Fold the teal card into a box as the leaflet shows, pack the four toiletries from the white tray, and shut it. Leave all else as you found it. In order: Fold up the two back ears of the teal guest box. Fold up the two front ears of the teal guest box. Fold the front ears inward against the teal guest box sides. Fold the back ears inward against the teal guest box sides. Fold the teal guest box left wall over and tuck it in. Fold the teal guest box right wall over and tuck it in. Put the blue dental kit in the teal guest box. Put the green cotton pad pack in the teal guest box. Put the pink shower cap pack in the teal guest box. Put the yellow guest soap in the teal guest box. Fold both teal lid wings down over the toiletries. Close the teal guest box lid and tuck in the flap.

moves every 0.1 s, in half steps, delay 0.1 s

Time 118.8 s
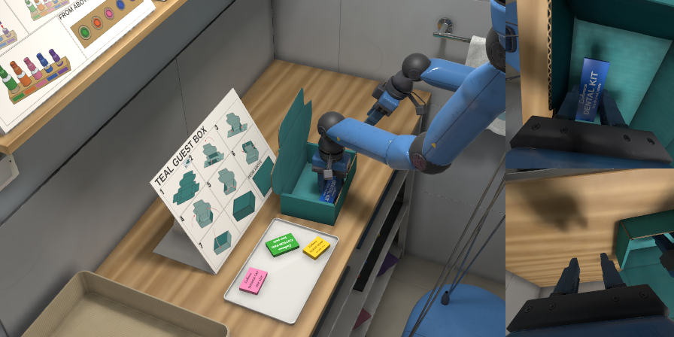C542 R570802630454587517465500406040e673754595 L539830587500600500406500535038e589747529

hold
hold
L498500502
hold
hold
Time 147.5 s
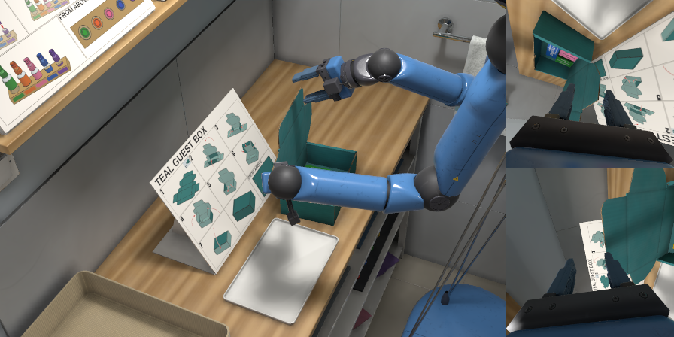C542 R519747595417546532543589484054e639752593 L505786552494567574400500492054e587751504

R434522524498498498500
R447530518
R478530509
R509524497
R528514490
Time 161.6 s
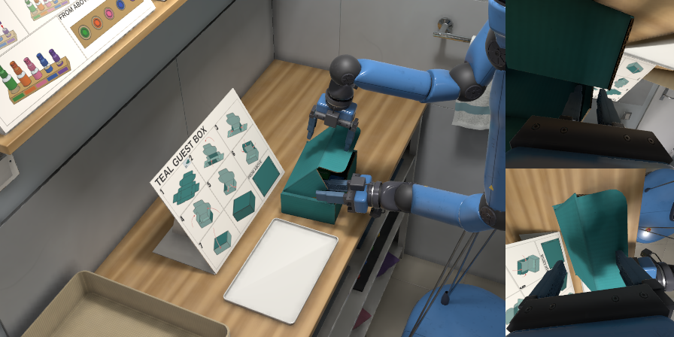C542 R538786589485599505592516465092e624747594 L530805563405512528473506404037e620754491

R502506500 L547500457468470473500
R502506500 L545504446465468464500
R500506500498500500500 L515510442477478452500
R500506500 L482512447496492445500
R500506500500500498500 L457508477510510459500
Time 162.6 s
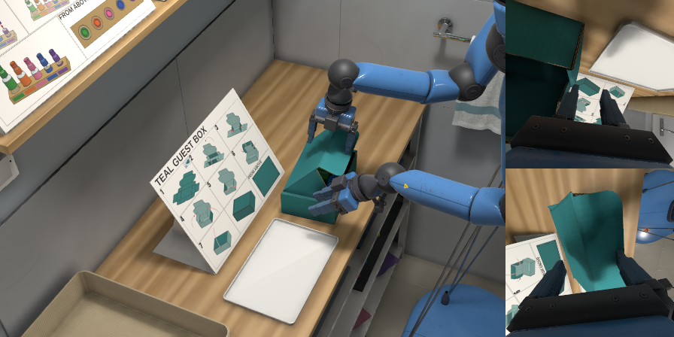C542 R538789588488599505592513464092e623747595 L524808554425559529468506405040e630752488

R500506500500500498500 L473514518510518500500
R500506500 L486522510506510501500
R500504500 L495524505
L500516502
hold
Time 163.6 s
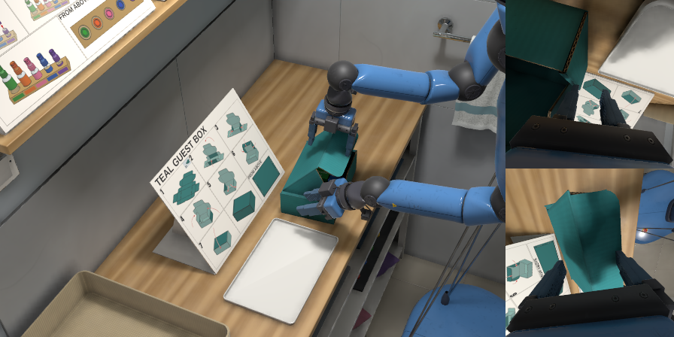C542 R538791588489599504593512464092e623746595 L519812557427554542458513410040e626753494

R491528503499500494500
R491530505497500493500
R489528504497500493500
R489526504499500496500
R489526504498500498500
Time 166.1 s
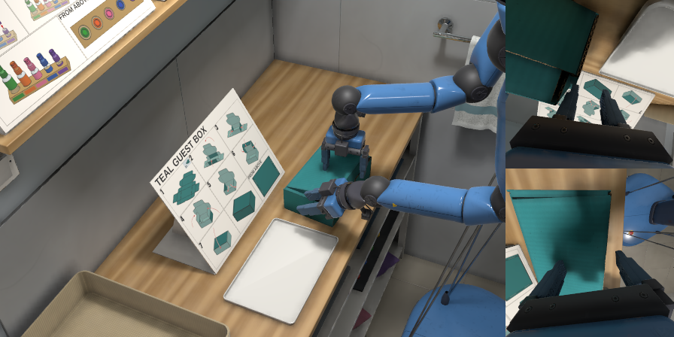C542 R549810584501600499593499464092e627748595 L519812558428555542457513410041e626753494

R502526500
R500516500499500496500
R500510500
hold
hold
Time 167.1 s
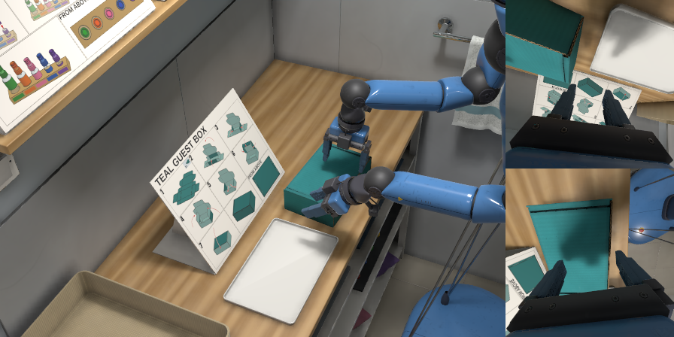C542 R549804589489599502589511456092e633751596 L524805548435567535460509409058e632752492

R534488568486566526500 L553484429468494461500
R537502575482576524500 L534492453478496472500
R537504577480576523500 L511498481490498488500
R539504577482576524500
R541502577482576524500
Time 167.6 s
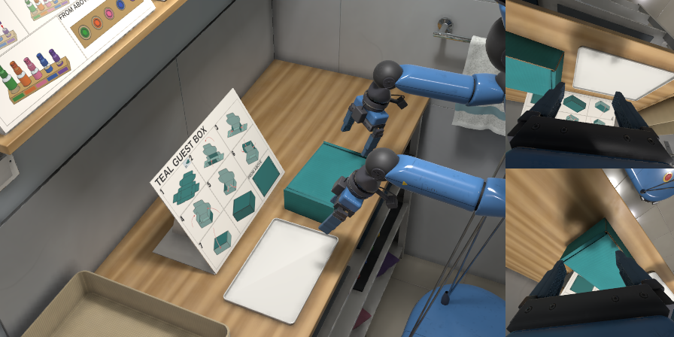C542 R558802606469595503547518413092e655755599 L534801535453586518464500407088e635751493

R543500577482576524500 L502500498
R543500577482576524500
R536502566485564520500
R528502553488550514500
R515502533493530509500
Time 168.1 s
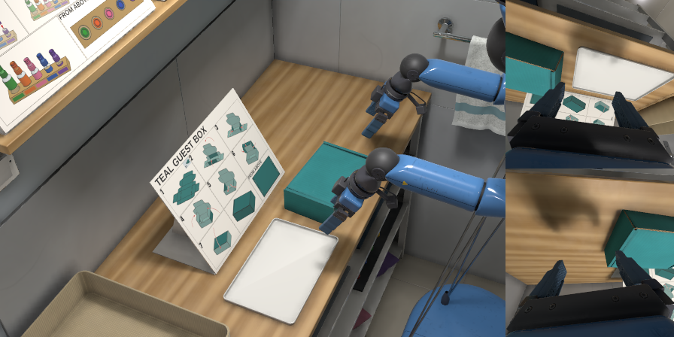C542 R570802628454588515473502404092e672754595 L534801535453586518464500407088e635751492

R504502513499512504500
hold
hold
hold
hold
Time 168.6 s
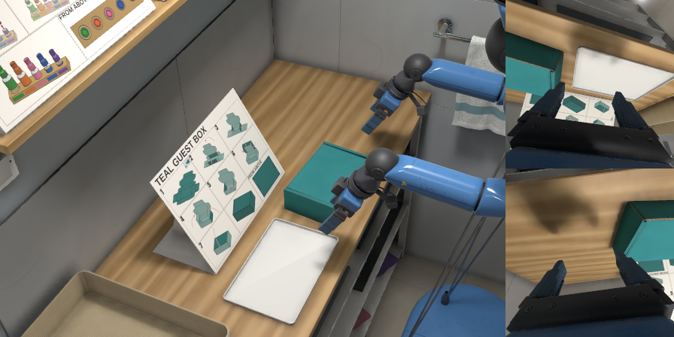C542 R571802631453587518464500407092e674754594 L534802535453586518464500407088e635751492

hold
hold
hold
hold
hold
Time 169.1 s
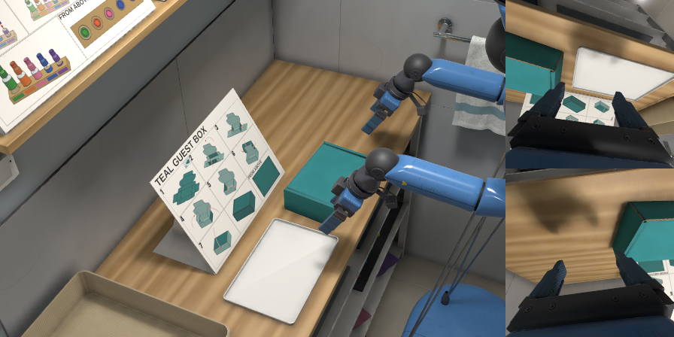C542 R571802631453587518464500407092e674754594 L534802535453586518464500407088e635751492

hold
hold
hold
hold
hold
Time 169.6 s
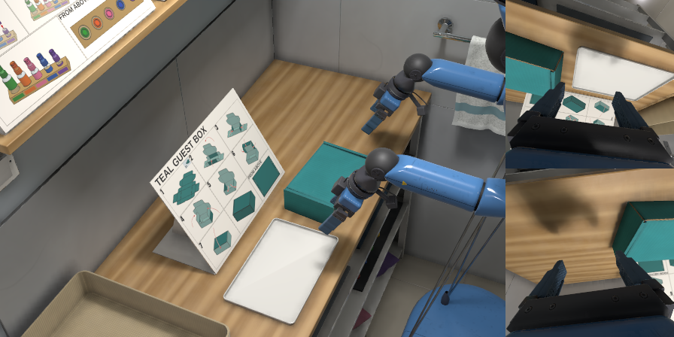C542 R571802631453587518464500407092e674754594 L534802535453586518464500407088e635751492

done
